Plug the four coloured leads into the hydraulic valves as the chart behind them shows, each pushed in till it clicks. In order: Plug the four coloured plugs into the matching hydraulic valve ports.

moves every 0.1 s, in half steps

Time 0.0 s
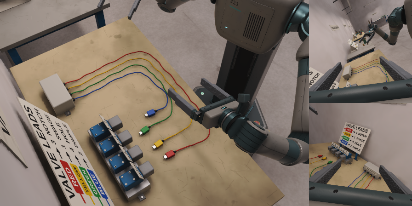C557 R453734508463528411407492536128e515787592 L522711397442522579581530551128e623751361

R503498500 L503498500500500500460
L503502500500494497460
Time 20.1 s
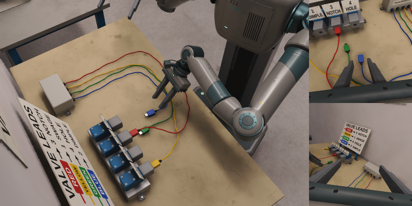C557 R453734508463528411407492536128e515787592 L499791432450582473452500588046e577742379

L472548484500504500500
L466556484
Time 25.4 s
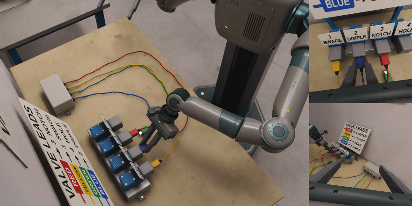C557 R453734508463528411407492536128e515787592 L485791379453582469445500584023e594734364

hold
hold
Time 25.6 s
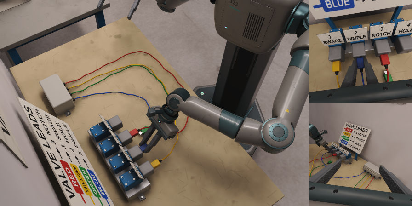C557 R453734508463528411407492536128e515787592 L485791379452582469445500584023e595734364

hold
hold
L504498502500500500515
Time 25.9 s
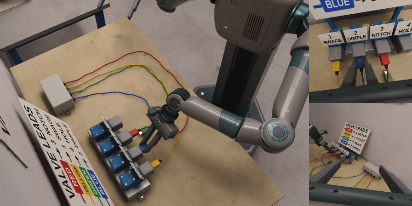C557 R453734508463528411407492536128e515787592 L485792379452582469445500584023e595734364

hold
hold
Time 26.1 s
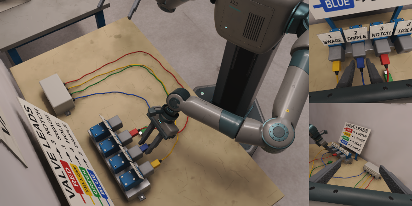C557 R453734508463528411407492536128e515787592 L486792379452582469445500584038e595734364

hold
L506494501
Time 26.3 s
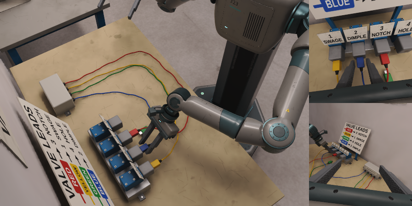C557 R453734508464528411407492536128e515787592 L486791379452582469445500584038e595734364

L512476505
L522456518500500500496
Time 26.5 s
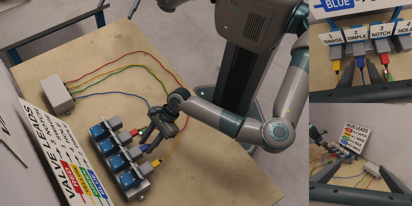C557 R453734508464528411407492536128e515787592 L486791379452582469445500584038e595734364

L527450548500498500500
L528458578500494500500
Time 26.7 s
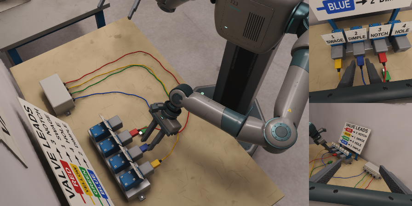C557 R453734508464528411407492536128e515787592 L488787382452582469445500584034e595732363

L524474607500492500500
L521488623498490501500e441510535
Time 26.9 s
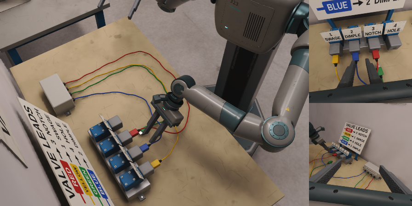C557 R453734508463528411407492536128e515787592 L490784390453582468443500582034e592732364

L518496633498490501500e429514546
L519498630498490501500
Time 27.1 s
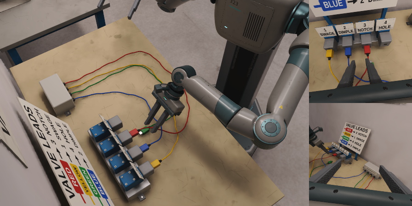C557 R453734508463528411407492536128e515787592 L491784400453582466441500581034e587733368

L516500614
L514498589500494500500e443502541
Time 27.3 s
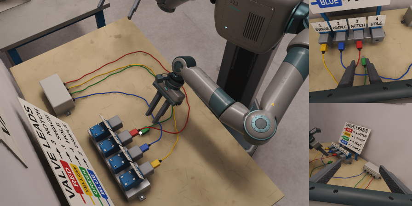C557 R453734508463528411407492536128e515787592 L493784411454582465439500579034e581734372

L510498556e462492526
Le480488511
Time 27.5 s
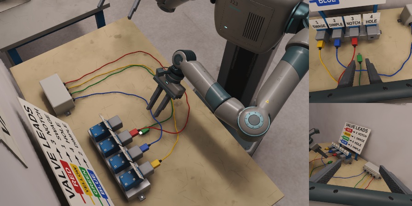C557 R453734508463528411407492536128e515787592 L493784416454581464438500579034e577734375

hold
hold
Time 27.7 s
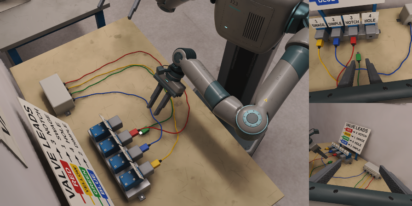C557 R453734508464528411407492536128e515787592 L494784418455582464438500578034e577733375

hold
L501498502
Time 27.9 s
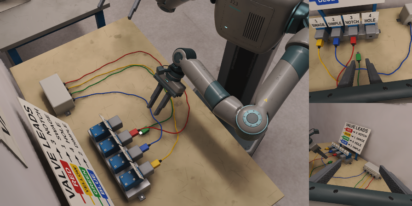C557 R453734508464528411407492536128e515787592 L494784418455582464438500578034e577733375

L496508498
L488528492
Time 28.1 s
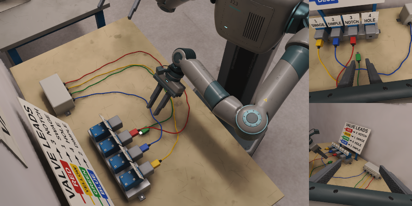C557 R453734508464528411407492536128e515787592 L493785417455582464438500578034e576733375

L479550484
L469568479
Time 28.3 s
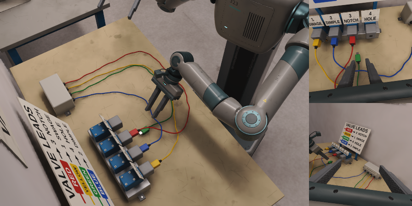C557 R453734508463528411407492536128e515787592 L491789416455582464438500578034e577735376

L466576474498502501500
L468572474
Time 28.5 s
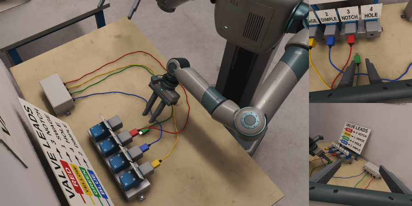C557 R453734508463528411407492536128e515787592 L488795414455582464438500579034e577738377

L477554472500502503500
L490534469
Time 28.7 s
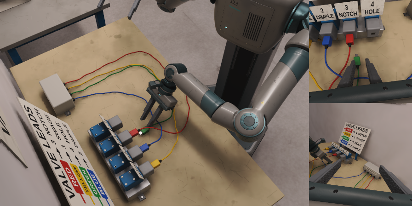C557 R453734508463528411407492536128e515787592 L486800412454582464439500579034e578741377

L497520468
L501518473
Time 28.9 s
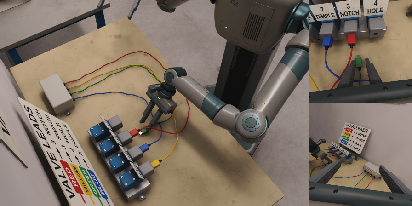C557 R453734508464528411407492536128e515787592 L485802409454581464439500579034e579742376

L500524482
L500530490
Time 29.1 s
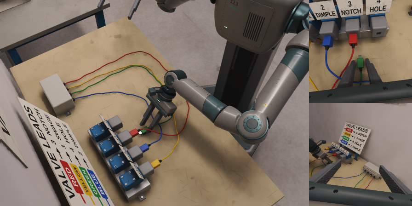C557 R453734508463528411407492536128e515787592 L485803408454581464439500579034e580743376

L499526496
L500516497
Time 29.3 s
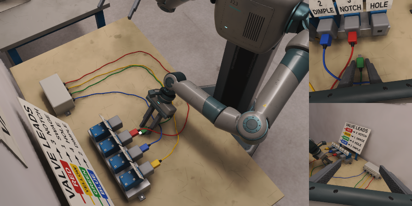C557 R453734508464528411407492536128e515787592 L485806407454581465439500579034e581744376

hold
hold
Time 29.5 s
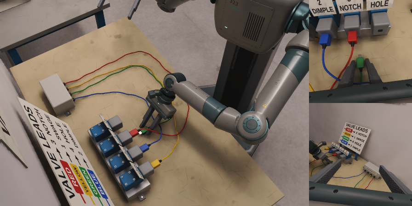C557 R453734508464528411407492536128e515787592 L485807407454581464439500579034e581745377

L503500500500500500466
hold
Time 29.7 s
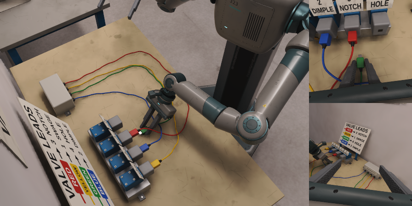C557 R453734508464528411407492536128e515787592 L485807407454581464439500579023e581745376

hold
hold
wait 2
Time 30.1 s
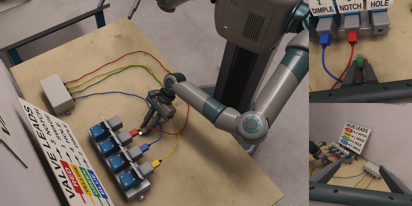C557 R453734508464528411407492536128e515787592 L485807407454581464439500579023e581745377

L504482515e491488502
L504466527e483480504
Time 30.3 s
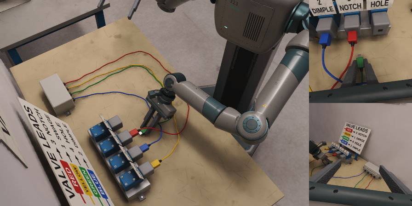C557 R453734508464528411407492536128e515787592 L485807407454581464439500579023e581745377

L494446534500502500500
L480436532500504500500
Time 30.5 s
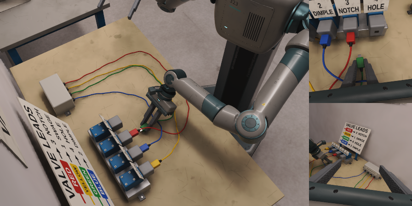C557 R453734508463528411407492536128e515787592 L485803410454581465439500579023e579742377

L453436531500508500500
L430444532500512500500
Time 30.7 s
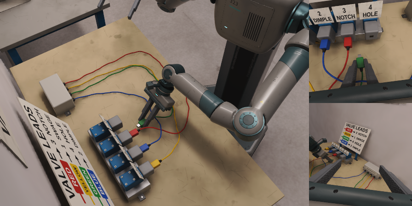C557 R453734508463528411407492536128e515787592 L482798413453581465440500580023e576739378

L425456528500512500500
L437466524500510500500
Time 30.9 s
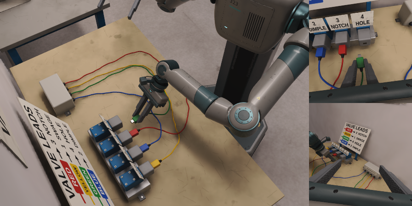C557 R453734508463528411407492536128e515787592 L475794415453582467443500582023e571737381

L460476515
L482486507500504503500
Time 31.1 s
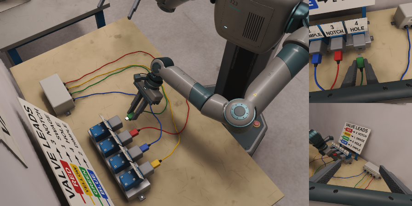C557 R453734508463528411407492536128e515787592 L471792416452582468445500583023e568735383

hold
hold
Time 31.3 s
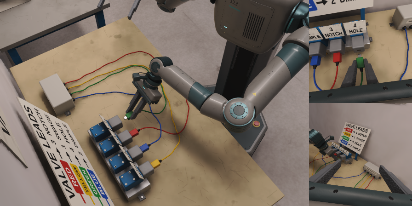C557 R453734508463528411407492536128e515787592 L470791417451581468446500584023e568735383

hold
hold
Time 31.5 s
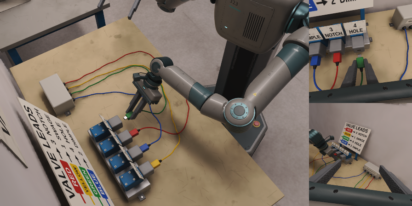C557 R453734508463528411407492536128e515787592 L470791417451581469446500584023e568735383

L495498497
L488498492
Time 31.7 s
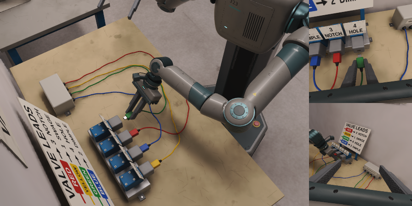C557 R453734508464528411407492536128e515787592 L469792416451581469446500584023e568735383

L483498488
L484498487
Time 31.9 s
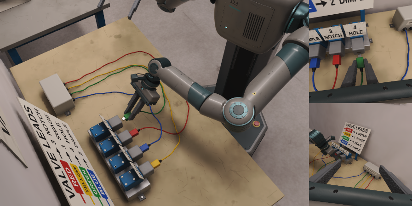C557 R453734508463528411407492536128e515787592 L468792415451581469446500584023e568735384

L487496490
L490496490
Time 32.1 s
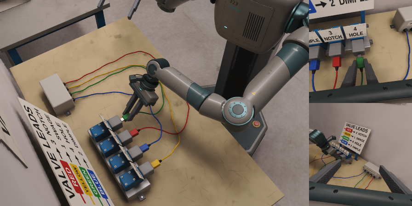C557 R453734508463528411407492536128e515787592 L466792415451581468446500584023e567734384

L487496490
L485498489
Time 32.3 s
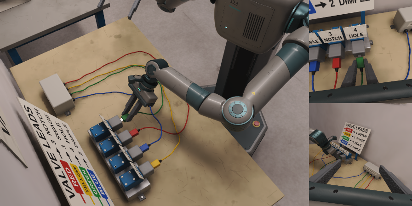C557 R453734508463528411407492536128e515787592 L466792414451582469446500584023e567734384

L480496485
L476498483
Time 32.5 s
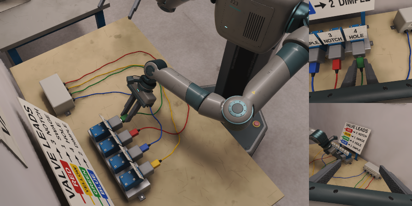C557 R454734508463528411407492536128e515787592 L465792413452582469446500584023e566734385

L476498483498500504500
L475498482
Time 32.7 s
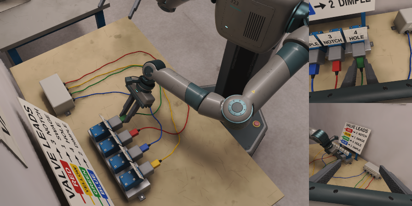C557 R454734508463528411407492536128e515787592 L464792413452582469446500584023e566734385

hold
hold
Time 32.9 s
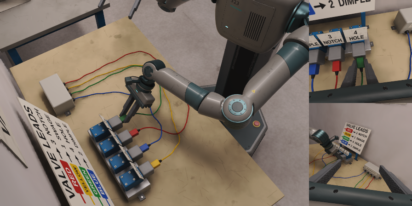C557 R454734509463528411407492536128e515787592 L464792413452582469446500584023e566734385

L490498490
L495498494498500504500
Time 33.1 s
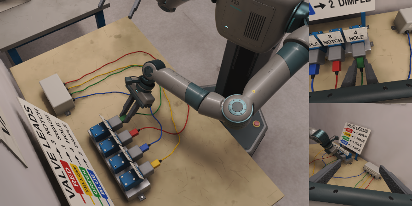C557 R454734509463528411407492536128e515787592 L464792413452582469446500584023e566734385

L502498499
L504498502
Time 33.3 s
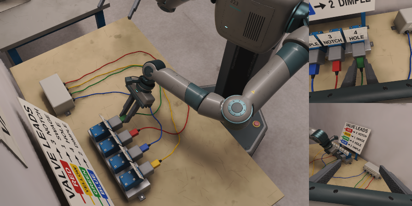C557 R453734508464528411407492536128e515787592 L464792413452582469446500584023e566734385

L505498503
hold
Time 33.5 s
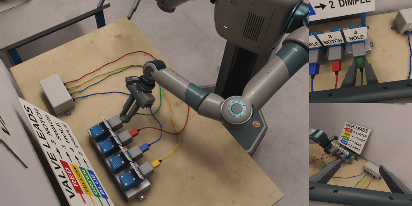C557 R453734508464528411407492536128e515787592 L464792413451581469446500584023e566734385

hold
L504496502500500500500
hold
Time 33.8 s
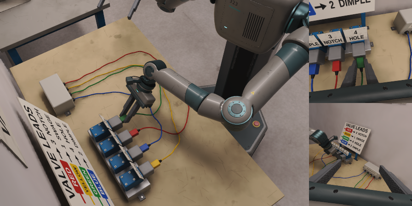C557 R453734508463528411407492536128e515787592 L464792413451581468446500584023e566734385

hold
L504496502500500500517
hold
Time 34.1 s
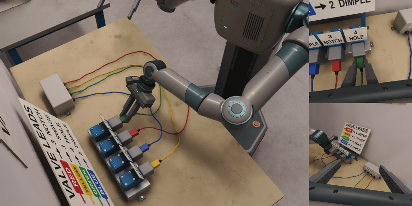C557 R453734508464528411407492536128e515787592 L464792413451581468446500584025e566734385

hold
hold
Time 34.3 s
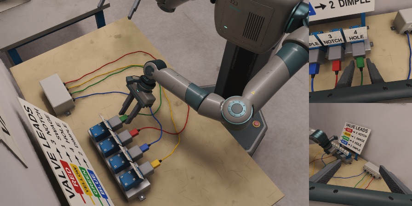C557 R453734508463528411407492536128e515787592 L464791413451581469446500584040e566734385

L508486504500500500504
L519464510e501478492
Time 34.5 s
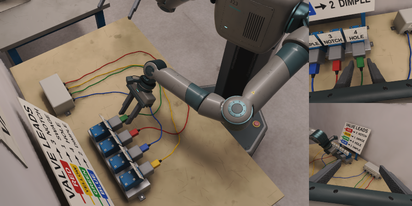C557 R453734508463528411407492536128e515787592 L464791413451581469446500584044e566734385

L540440511500500500526e511466478
L568426507e525456461
